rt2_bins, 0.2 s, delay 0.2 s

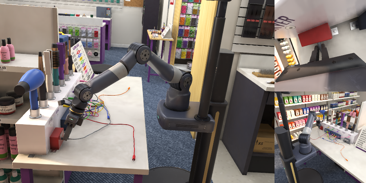R 631 405 41, 32 20 -93, 0 -98 -21, 11. Base. Camera 351 1420 661, -3 -94 -35, -100 0 7

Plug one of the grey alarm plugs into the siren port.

0 126 128 128 127 127 128 204 128 128 128
